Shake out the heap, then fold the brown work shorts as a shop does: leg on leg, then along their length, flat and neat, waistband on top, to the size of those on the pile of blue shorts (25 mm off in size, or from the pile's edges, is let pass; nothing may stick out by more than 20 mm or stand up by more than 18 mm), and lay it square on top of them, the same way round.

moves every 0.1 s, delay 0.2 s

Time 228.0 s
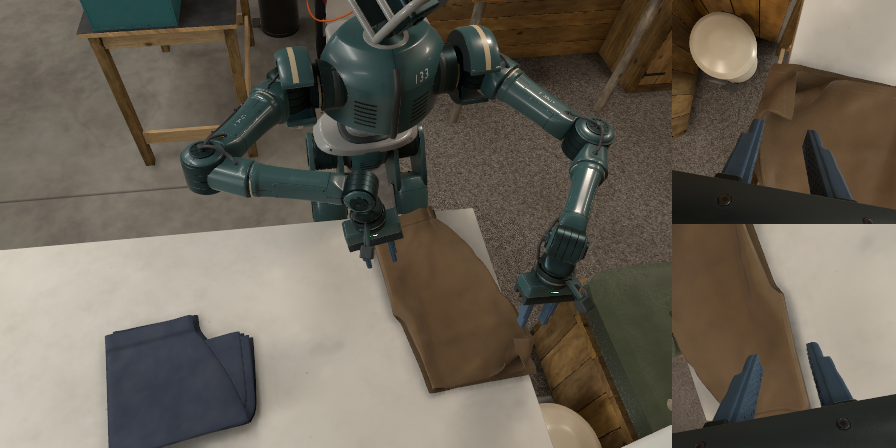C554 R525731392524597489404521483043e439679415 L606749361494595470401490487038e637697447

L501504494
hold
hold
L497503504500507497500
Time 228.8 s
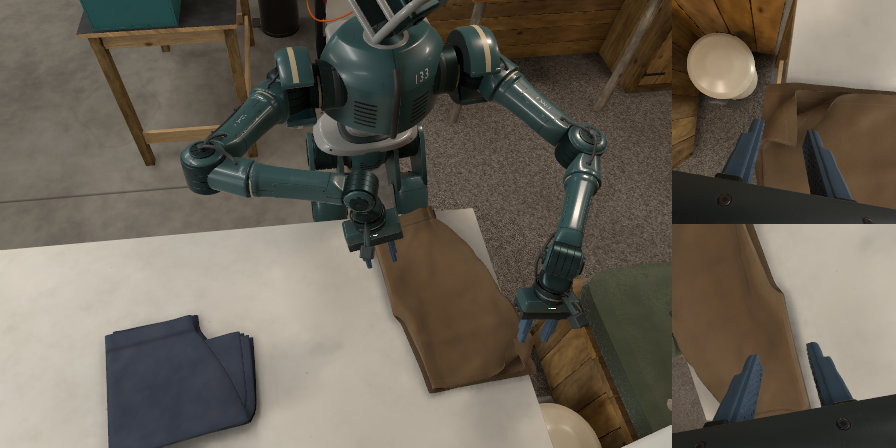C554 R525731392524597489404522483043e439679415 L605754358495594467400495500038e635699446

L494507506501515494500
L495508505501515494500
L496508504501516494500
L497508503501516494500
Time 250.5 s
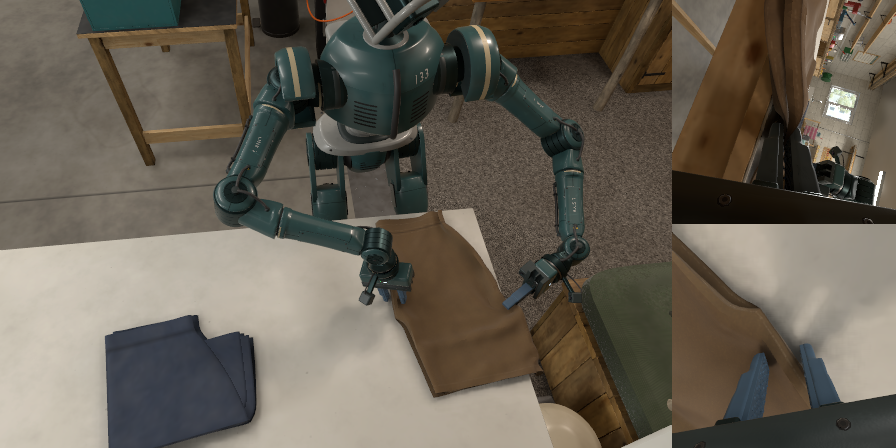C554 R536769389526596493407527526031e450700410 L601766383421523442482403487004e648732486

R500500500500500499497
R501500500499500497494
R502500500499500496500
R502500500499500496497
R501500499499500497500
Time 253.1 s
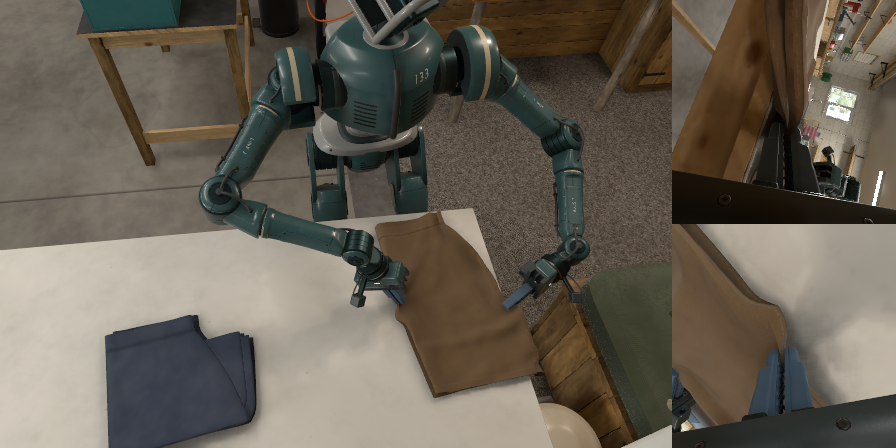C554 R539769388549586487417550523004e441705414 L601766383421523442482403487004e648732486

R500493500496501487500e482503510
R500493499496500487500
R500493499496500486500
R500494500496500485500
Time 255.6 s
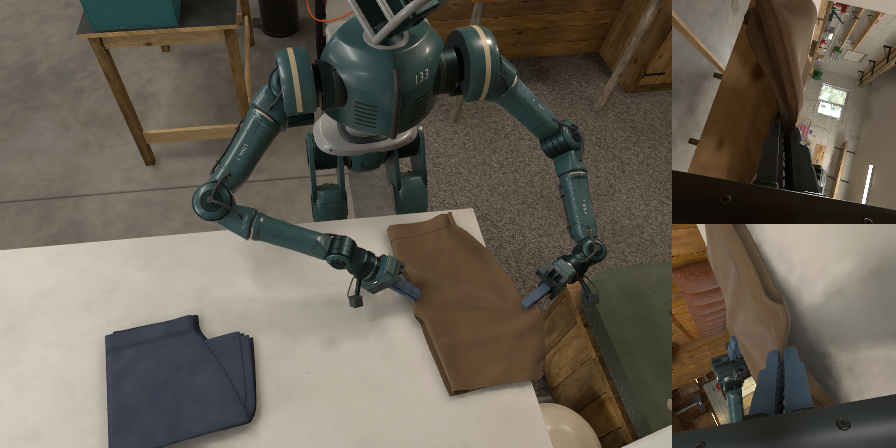C554 R548766389582553477449585514004e433719423 L611767383421517442486401490004e647733486

hold
hold
hold
hold
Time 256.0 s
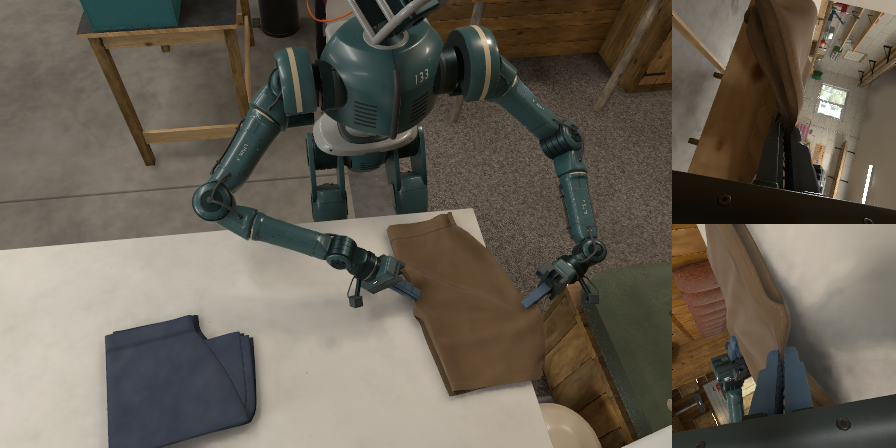C554 R548766389582553477449585514004e433719423 L611767383421517442486401490004e647733486

hold
hold
hold
L500496500499500502526
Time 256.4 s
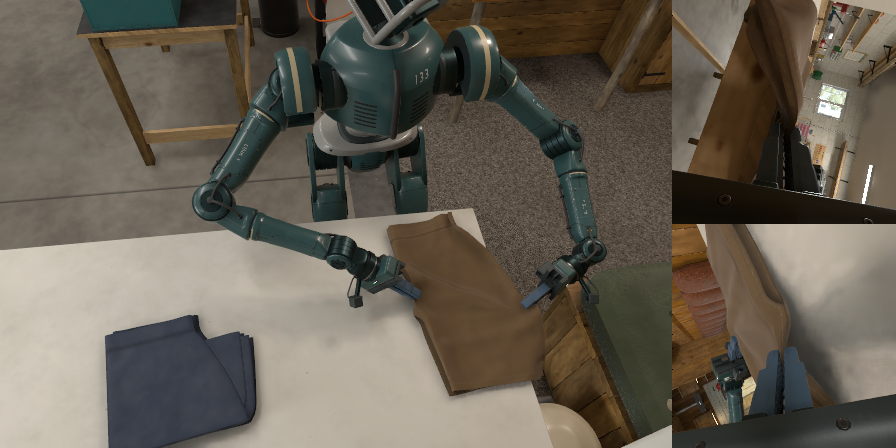C554 R548766389582553477449585514004e433719423 L611767383421517442486401490004e647733486

L500494499498499503539
L502497500497499503500
L503502502497500503537
L504507503498500503500
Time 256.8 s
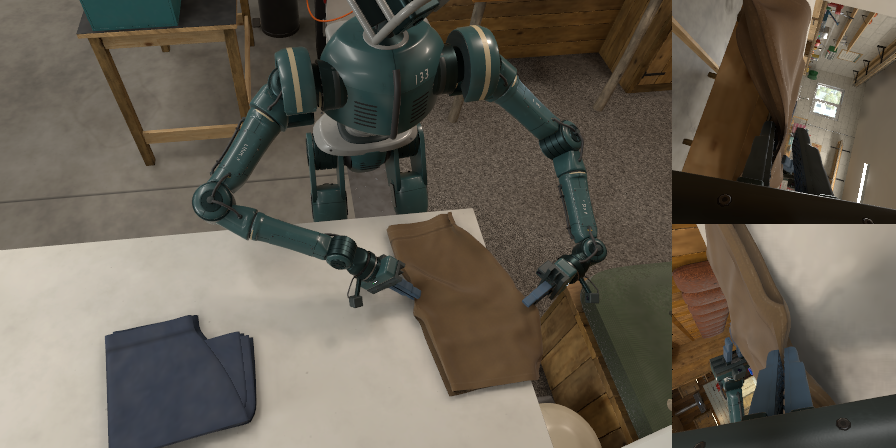C554 R548766389582553477449585514004e433719423 L612765383421514441489401492022e647734486

L503509504498500503523
L502510506498500502500
L500511508499500502508
L499510511499500502500
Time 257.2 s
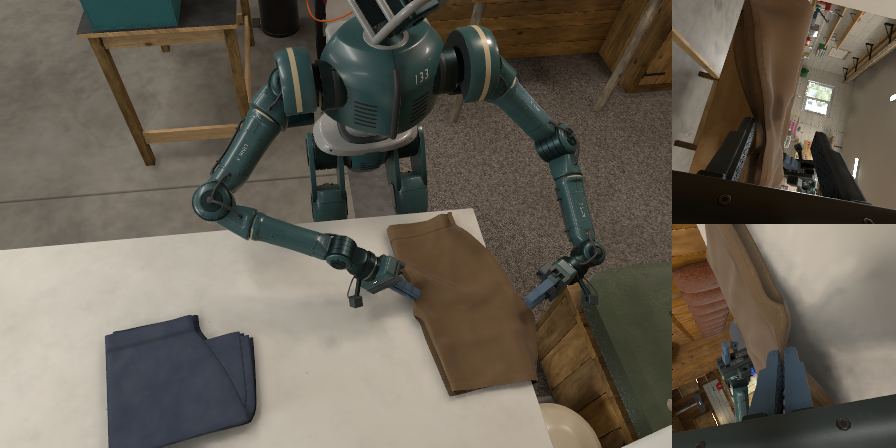C554 R548766389582553477449585514004e433719423 L613768385420508441493400495058e645736486

L498508514499500502500
L496505514499500501500
L494502514499500501500
L490501515
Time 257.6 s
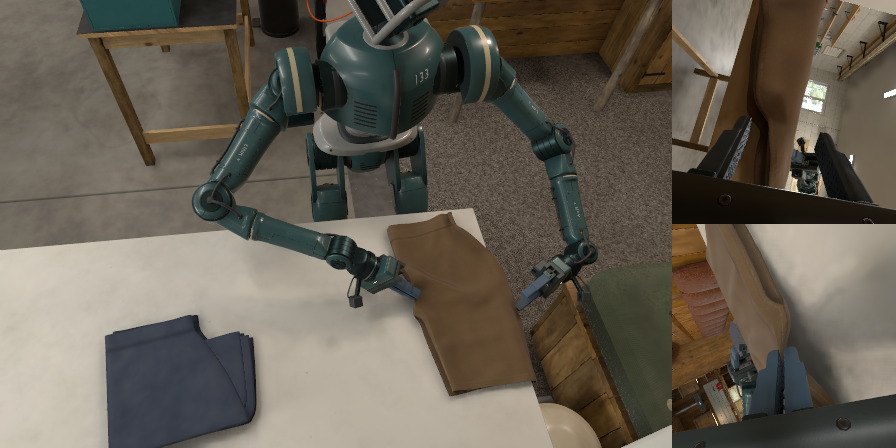C554 R548766389582553477449585514004e433719423 L612772391420505440496400497062e644739491

L488501514499500501500
L492500509
hold
L500500500
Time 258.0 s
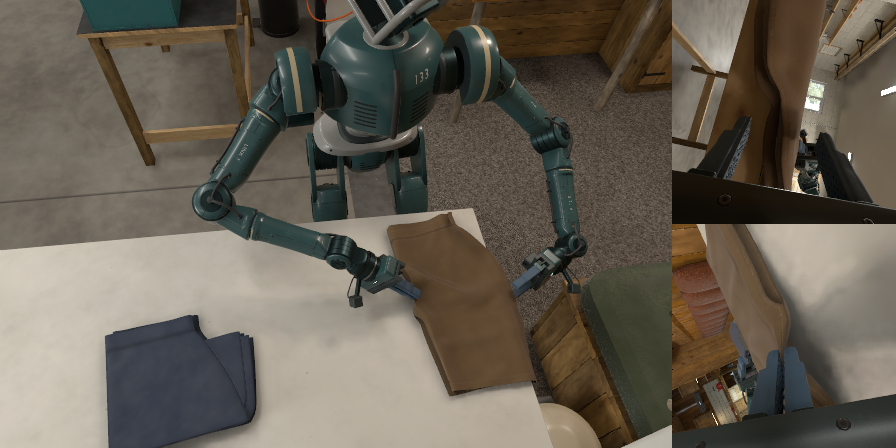C554 R548766389582553477449585514004e433719423 L608773396420503440497400498062e645739496

hold
hold
hold
hold
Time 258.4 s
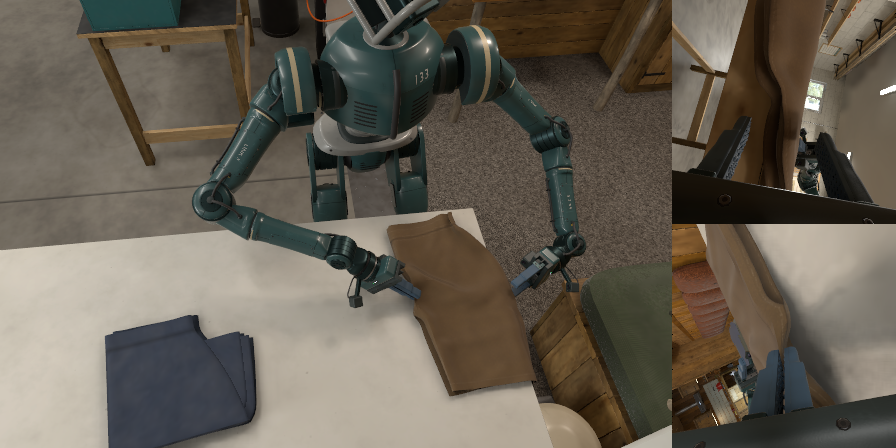C554 R548766389582553477449585514004e433719423 L608773396420503440497400498062e645739496

hold
hold
hold
hold
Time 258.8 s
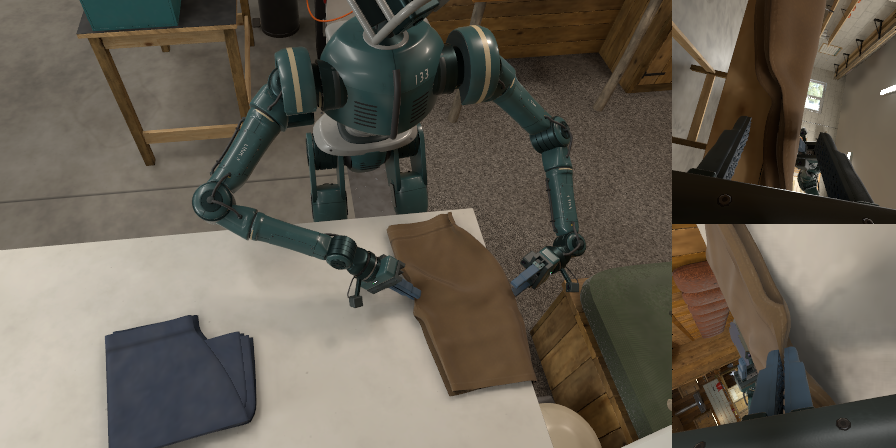C554 R548766389582553477449585514004e433719423 L608773396420503440497400498062e645739496

hold
hold
hold
hold
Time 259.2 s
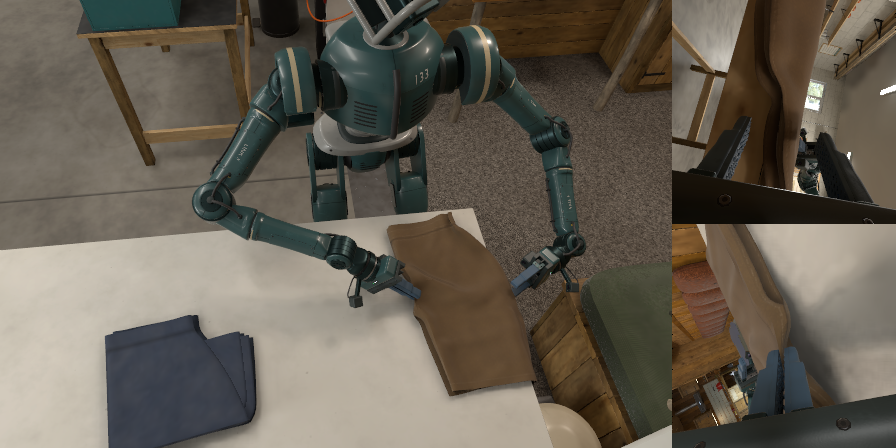C554 R548766389582553477449585514004e433719423 L608773396420503440497400498062e645739496

hold
hold
hold
hold
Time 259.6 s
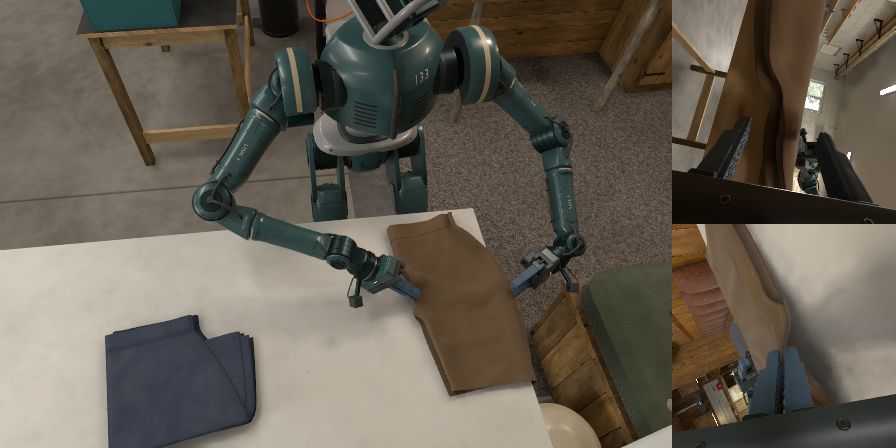C554 R548766389582553477449585514004e433719423 L608773396420503440497400498062e645739496

hold
hold
hold
hold
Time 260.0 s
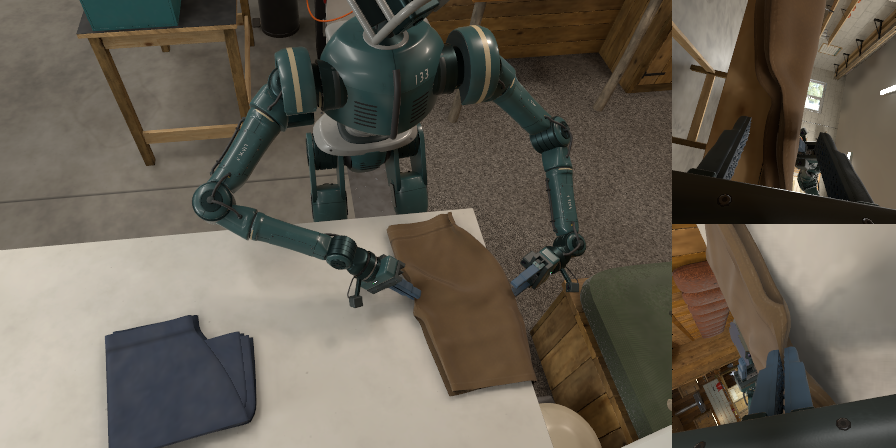C554 R548766389582553477449585514004e433719423 L608773396420503440497400498062e645739496

hold
hold
hold
hold
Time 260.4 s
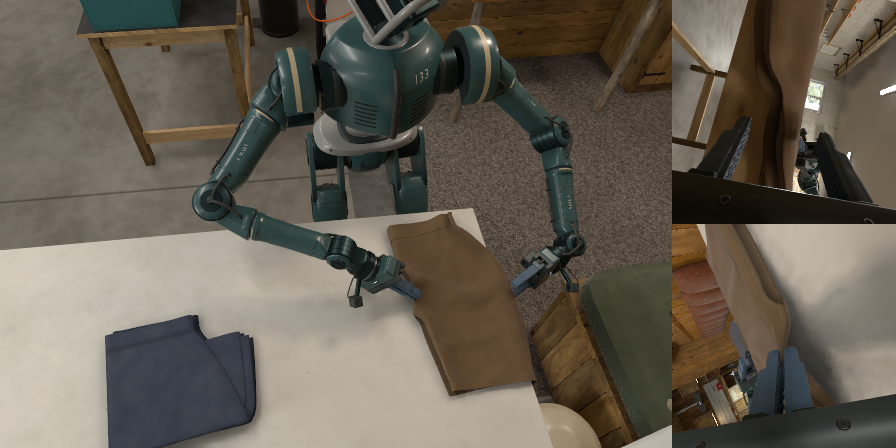C554 R548766389582553477449585514004e433719423 L608773396420503440497400498062e645739496

L495499500
L489498500
L487499500501501500500
L488499500
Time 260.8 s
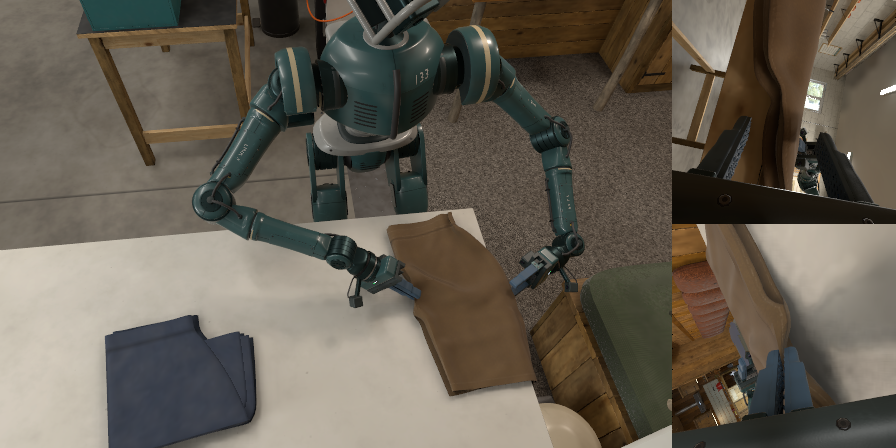C554 R548766389582553477449585514004e433719423 L607772396420503440497400498062e645739497

L493498500
hold
hold
hold
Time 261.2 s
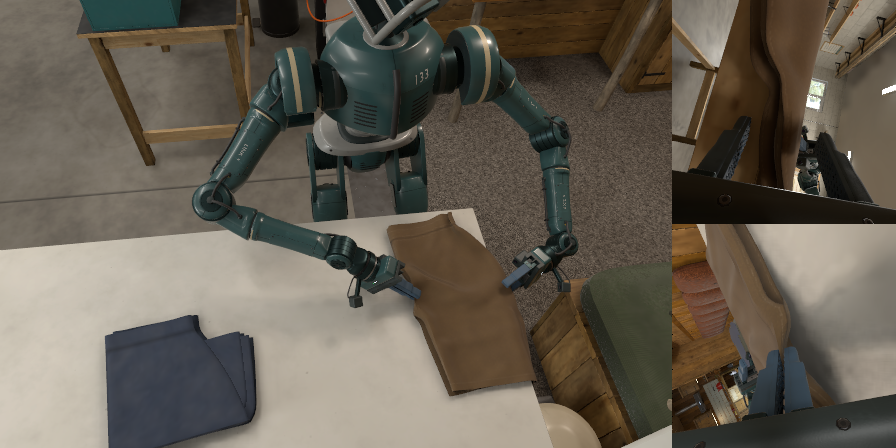C554 R548766389582553477449585514004e433719423 L602772396419504441497400497062e644740497

L500497500500500500497
L500495500499500500494
L500494501
L500493501500500500496
L500493500
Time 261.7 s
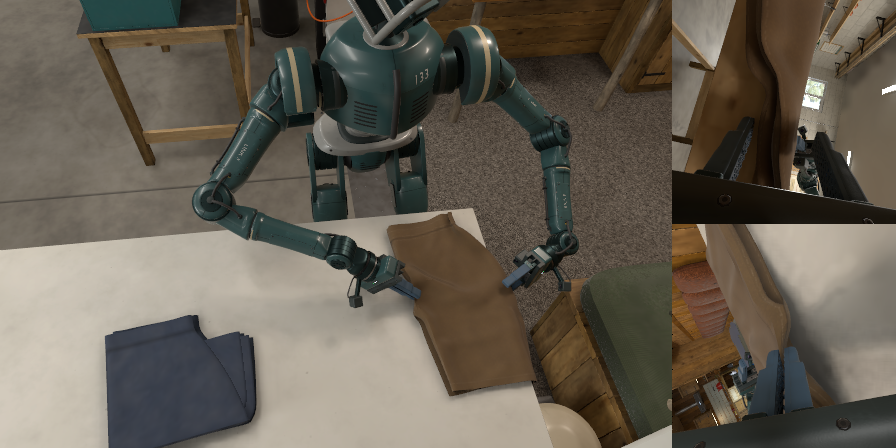C554 R548766389582553477449585514004e433719423 L603771396419504441497400498056e645739497

L501494500500500500496
L501491500500500500500
L502487500500500500492
L502485500500500499500
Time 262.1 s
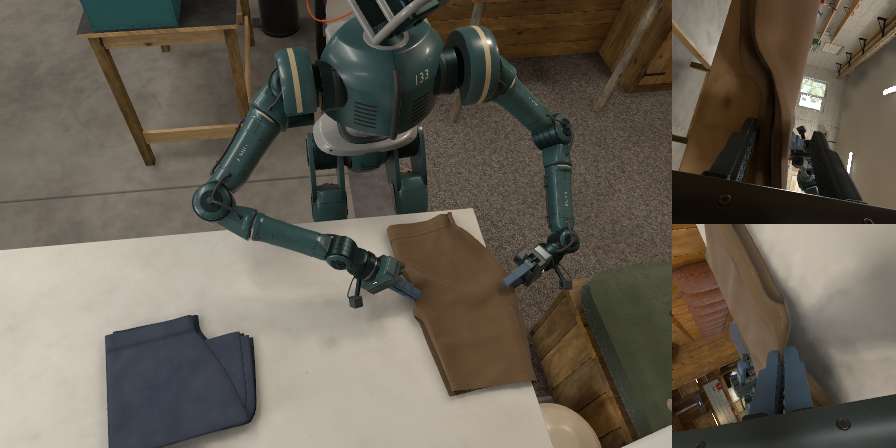C554 R548766389582553477449585514004e433719423 L602770396419505441496400497050e646738498

L503479500500500499490
L504477500500500500500
L504471501499501501500
hold
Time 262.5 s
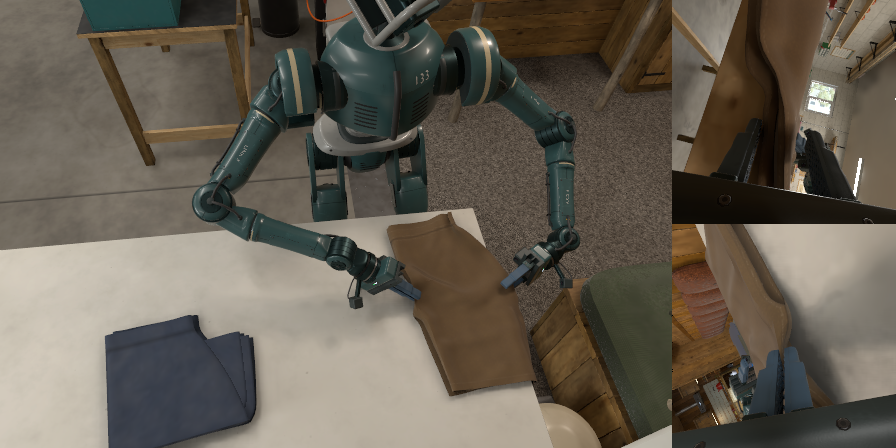C554 R548766389582553477449585514004e433719423 L602771396421512440491401493041e648736499

hold
L505471501496501505504
hold
L505472501496501506490
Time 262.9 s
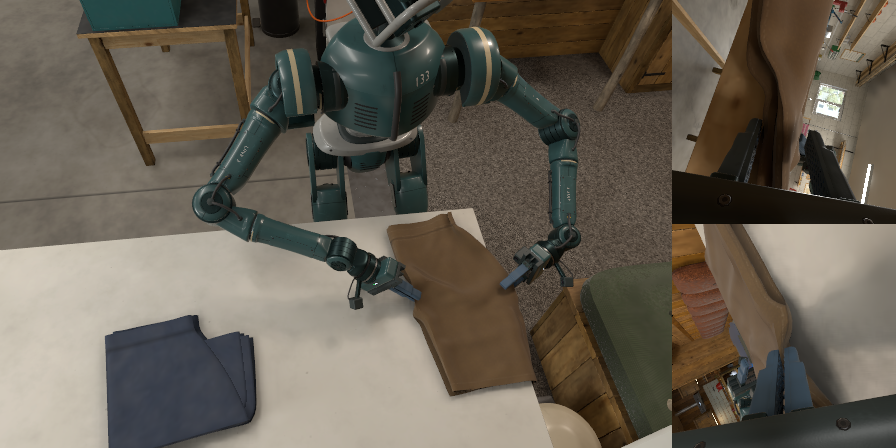C554 R548766389582553478449585514004e433719423 L602771396421516441487401491042e649734499

hold
L505471501497501506494
hold
hold
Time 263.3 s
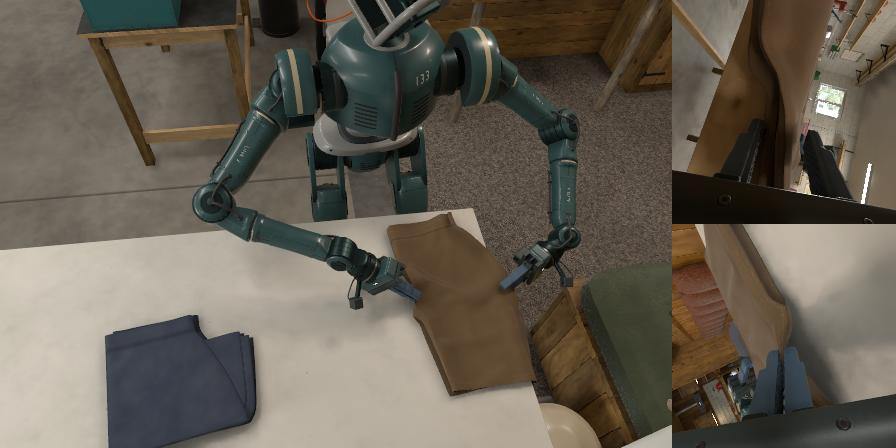C554 R548766389582553478449585514004e433719423 L602771396421516441487401491040e649734499

R499497503 L499497503499500500500
hold
L500495502500501502505
hold
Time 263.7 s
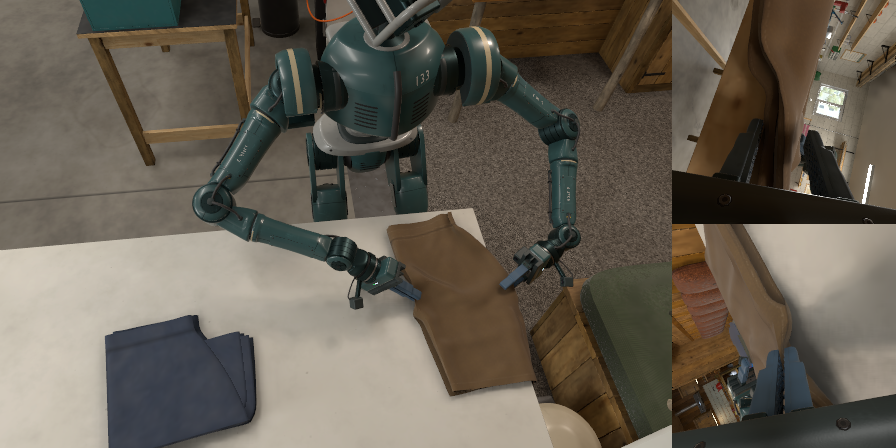C554 R548765389582553477449585514004e433719423 L602771396422518440485402491037e649734499

hold
hold
R500499500 L502498502499501502497
L504499502499501503500
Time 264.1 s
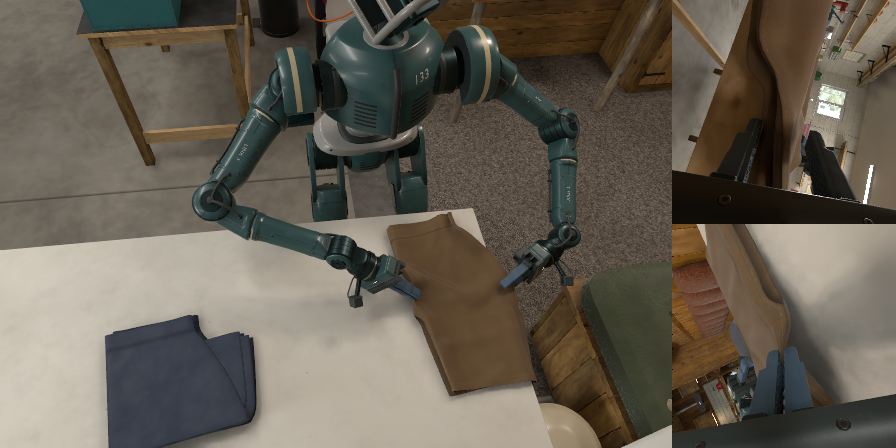C554 R548766389582553477449585514004e433719424 L602771396421516440486401491043e649734499

L505498501499501504503
L505498501499501504500
L502498500
L501495499
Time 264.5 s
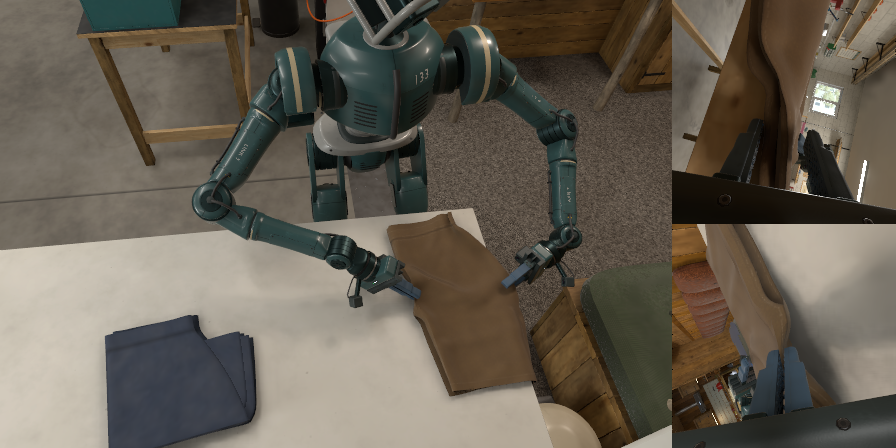C554 R548766389582553477449585514004e433719423 L603770397420513441490401492041e648735499

L501492499
L501491500
L501492500
L500493500500500499496
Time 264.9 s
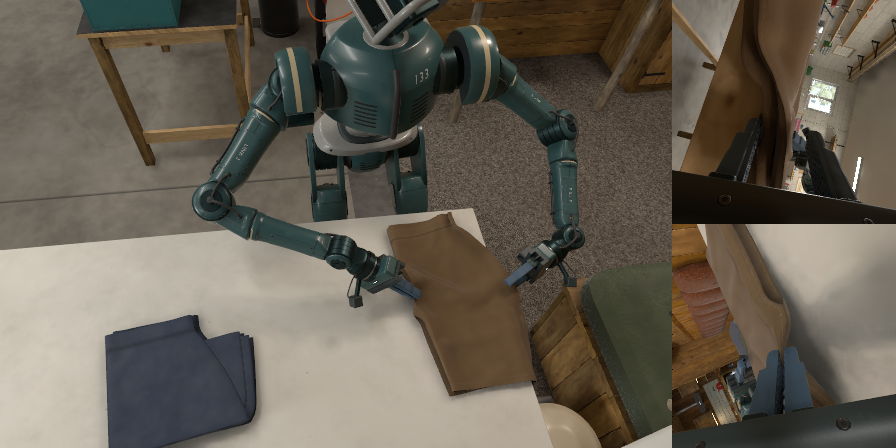C554 R548766389582553477449585514004e433719423 L604768397420511442492401493044e648735498

L500493500
L501493500
L501493500
L500494500501500499500
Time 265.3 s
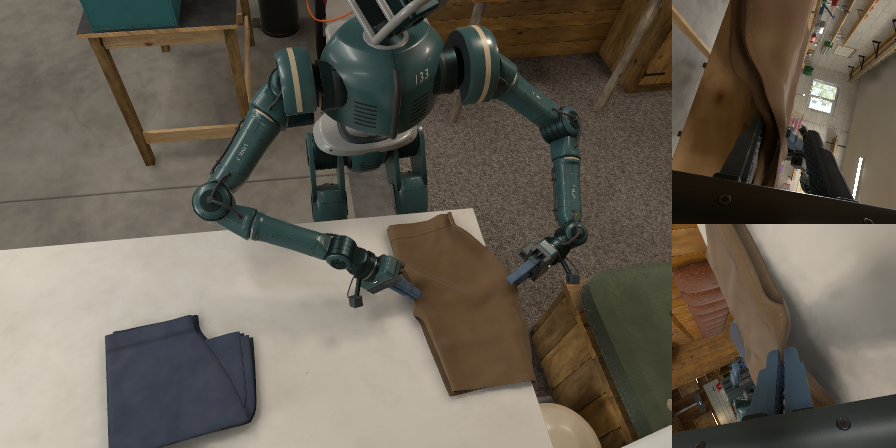C554 R548766389582553477449585514004e433719423 L604765397420512442491401493040e650733499

hold
L500499500500500500497
L500499500500500500497
hold
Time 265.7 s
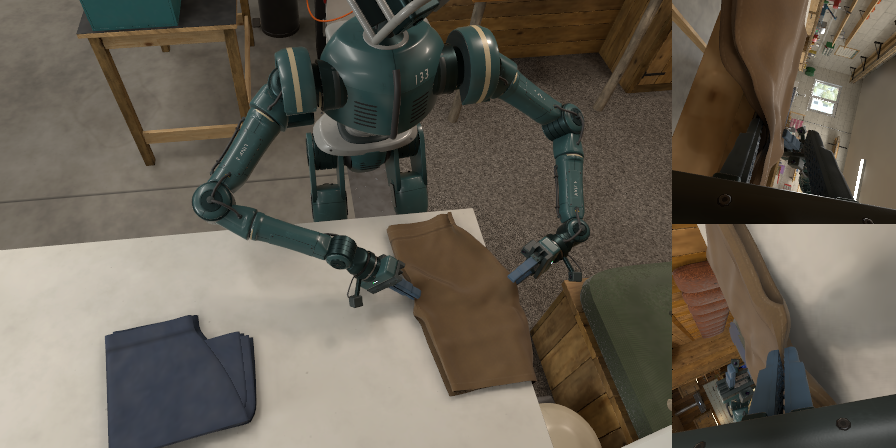C554 R548766389582553477449585514004e433719423 L604763397420513442490401492040e651731499

L500500500
hold
hold
hold
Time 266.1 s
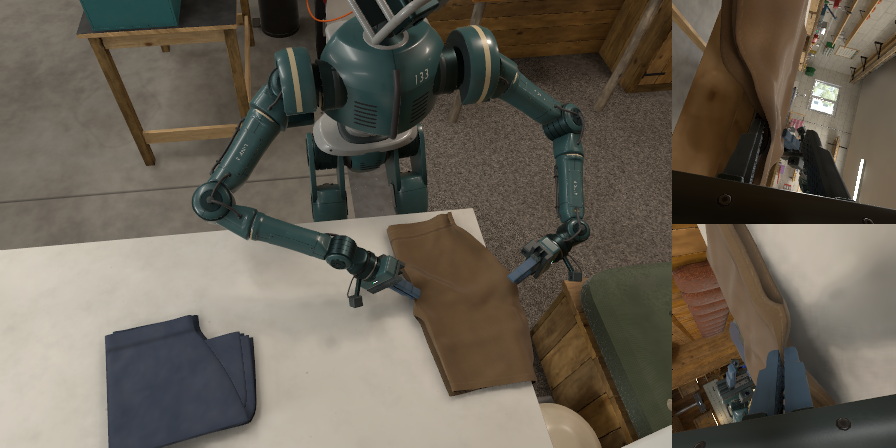C554 R548766389582553477449585514004e433719423 L604763397420513442490401492037e651731499

hold
hold
hold
hold
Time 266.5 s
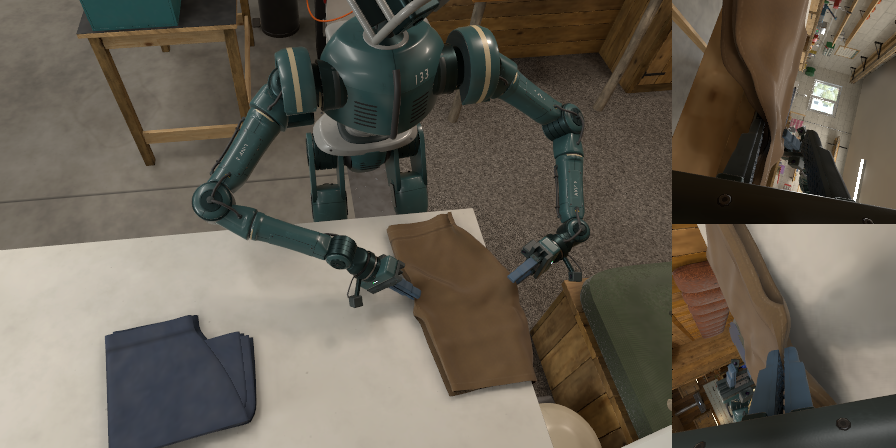C554 R548765389582553477449585514004e433719423 L604763397420513442490401492037e651731499

hold
L500501500500500500492
L500503501500500499482
L500505501
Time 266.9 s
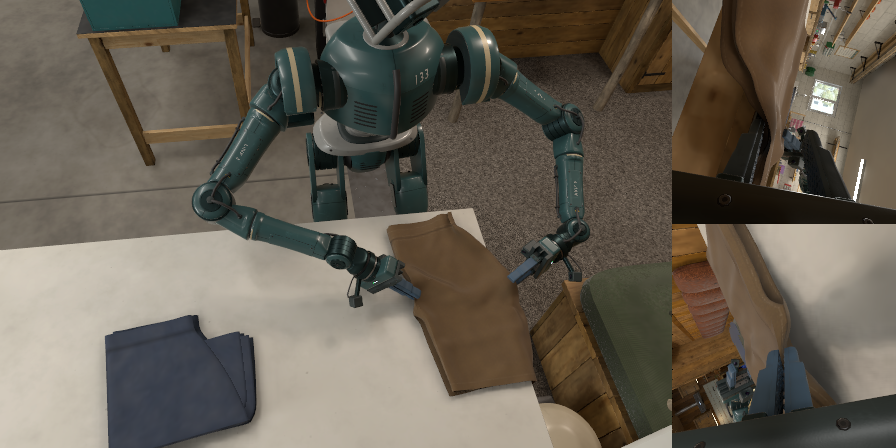C554 R548765389582553477449585514004e433719423 L604763397420513442490401492037e651731499

L500505500501500499484
L499504500501500499500
L499504500500500498490
L500504500
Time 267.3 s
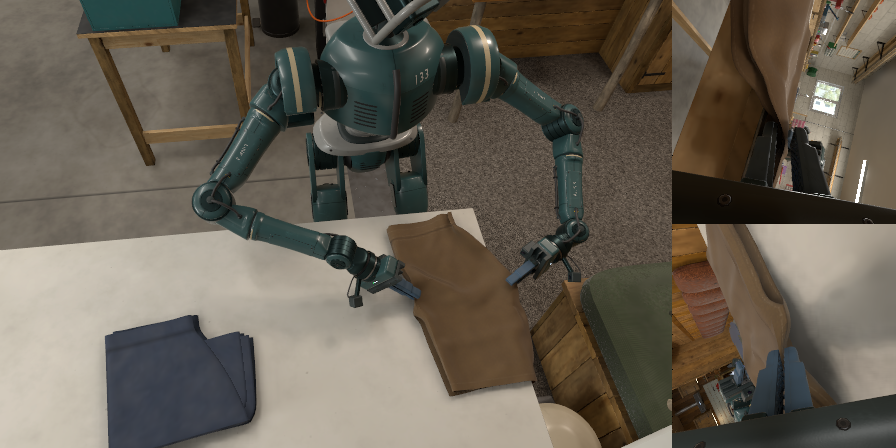C554 R548765389582553477449585514004e433719423 L604765397420514442489401491010e651732499

L500504500501500499500
hold
hold
hold
